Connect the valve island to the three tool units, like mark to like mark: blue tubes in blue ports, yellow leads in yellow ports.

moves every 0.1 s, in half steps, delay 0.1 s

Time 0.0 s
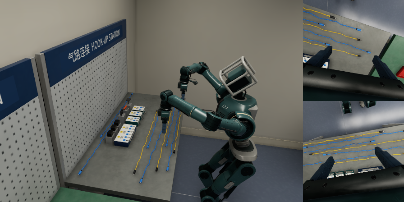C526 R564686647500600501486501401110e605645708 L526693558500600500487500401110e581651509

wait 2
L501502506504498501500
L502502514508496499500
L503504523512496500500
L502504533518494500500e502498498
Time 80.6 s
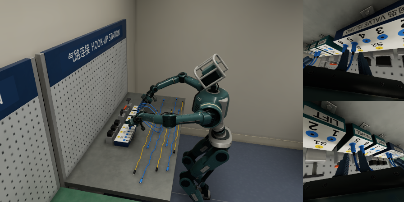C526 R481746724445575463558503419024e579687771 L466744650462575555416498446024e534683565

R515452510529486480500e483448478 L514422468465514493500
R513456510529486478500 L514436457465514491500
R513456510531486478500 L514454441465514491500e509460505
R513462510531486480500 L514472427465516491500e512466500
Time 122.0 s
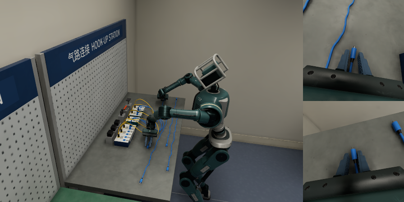C526 R538770812512571570598501481013e596695781 L499769609486571431402499519015e526685591

L504504499
hold
hold
hold
R499474492492504503500 L500490502508496499500
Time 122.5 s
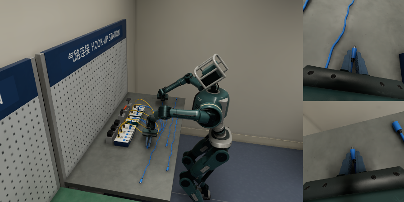C526 R538770812513570570598501481012e596695781 L499769609486571431402499519012e526685591

R494442481485508508500 L497474508518492502500
R488414470480510514500 L492456511526490505500
R483406461476510515500 L490450513529488506500
R474412450474512517500 L488448515529488506500
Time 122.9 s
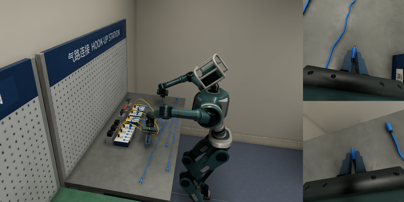C526 R537757808511579561597505476012e600691783 L498763610488579440401495513012e528681585

R466420435471514518500e497466496 L488446515529488506500
R458436420469514520500 L488446515531488506500
R451452411469514520500 L488448517531488506500e520476458
R448470404471514518500 L486452518529488506500e519478464
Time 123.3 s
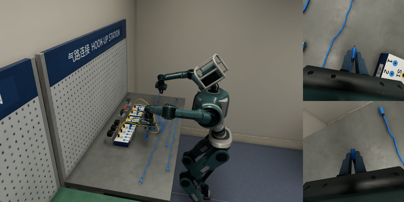C526 R529741793504591541593512465012e601685783 L496751613489591459401488502012e532675574

R444480400473514519500 L479454521529488506500
R443486398473512519500 L477458521531488506500
R443488398471512518500 L475462525531488506500
R443488398471512518500 L470464528529488506500
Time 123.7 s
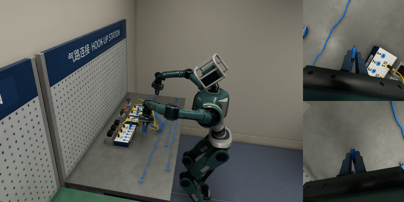C526 R516736768493598519586516451012e591683778 L491740619487597482402485489012e536672566

R443488398473512519500e468498482 L466466530529488506500
R443488398473512519500e466496479 L464472532531488508500
R443486398473512521500e466500479 L463474534531488508500
R443484398473512521500e465500477 L459474535531488506500
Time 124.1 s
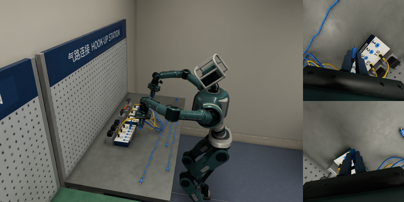C526 R504733746480598501579516440012e584683774 L483734625483598503404484476012e537673564

R443484398471512518500 L459476535529488506500
R443484398471512518500 L459476535529488508500
R443486398473512519500 L461478535531488508500
R442484400473512521500e465506471 L462486531531488506500
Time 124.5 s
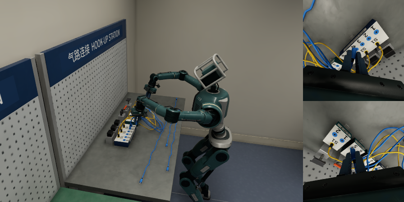C526 R491729724467593483571513430012e576684768 L474728633477595523408486465012e536676564

R442484400473512521500e466504467 L462494529531488506500e496512497
R441486399473512519500e462508465 L466508530531488508500e499520494
R442494400473512519500e462516463 L468518528531488508500
R446514404475512519500e464526463 L471534524529488506500
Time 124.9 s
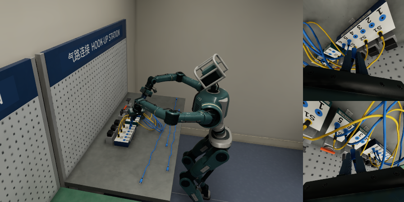C526 R479727702453583469563507422012e567686760 L467729639470586541412491454012e535680563

R449536413475512519500e468536466 L473546523529488506500
R458566432480510514500e476542471 L475558523529488508500
R472586454487506510500 L477560519529490508500
R485586474 L486558512520492505500
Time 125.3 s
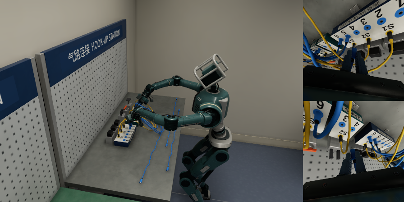C526 R471736687444573461557501418012e562692754 L462739644463575554416497446012e535687561

R493570489497502504500 L493548505510496501500
R498538498 L499528504
hold
hold
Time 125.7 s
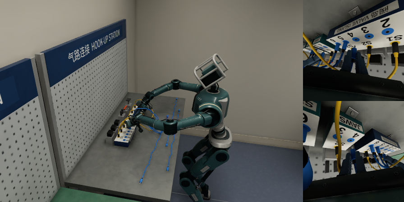C526 R469748685441570460556500417012e561700752 L460747645460571559417500444012e535695561

hold
hold
R500514502 L500512500
R500524502 L500524500
R500524500 L498524500
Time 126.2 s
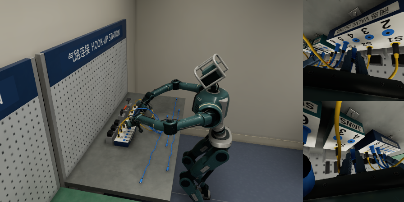C526 R469751685441571460556500417012e561701752 L460750645461571559417500444012e534696561

R500516500 L498516500
R500512500 L500510498
R500512500 L500510498
R502512500500500498500 L500512498498500500500
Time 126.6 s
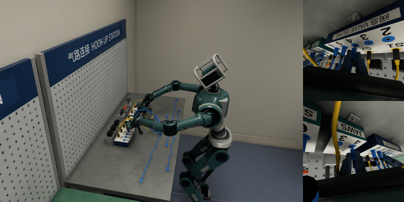C526 R469753685441571460556500417012e561702751 L460752645460571559417500444012e534697562

R502518502503500496500 L502516498496500497500
R504532503503500494500 L503530496495500495500
R505546505505500493500 L505546495493500493500e494508511
R507558505506500489500 L505558493491500493500e497508510
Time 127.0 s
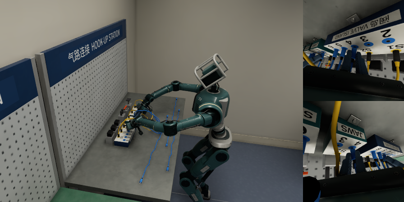C526 R469754685441570461556501417012e560703751 L460753645460571558417499444012e534698562

R509570507506500485500e494514487 L507568491489500491500
R509570507 L505564491
R507558505 L505558491
R504542503503500490500 L503542494491502491500
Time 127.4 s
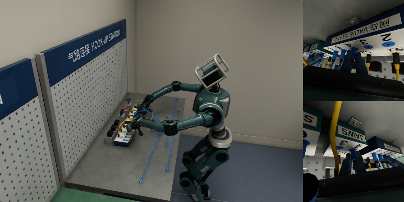C526 R470755685441570461556501417012e560703750 L460755645459570558417499444012e534698563

R502524500501500494500 L502522498495502493500
R500508500501500496500 L500506500499500496500
R498496498500500498500 L500494502500500498500
R498494498 L500492502
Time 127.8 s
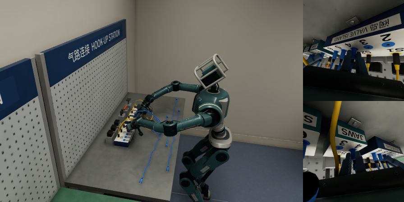C526 R470755685441571461556500417012e561703751 L460755645460570559417500444012e534698562

hold
hold
R498494500498500502512 L500494502500500500512
R498496500
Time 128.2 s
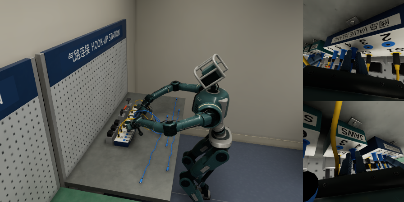C526 R470755685442572461556500417012e561703751 L460755645461571558417500444012e534698562

R500500500 L500496500
R504502503 L503504494500500500500
R517482512502498498500 L511482481
R529456522504498497500 L520454468496502499500
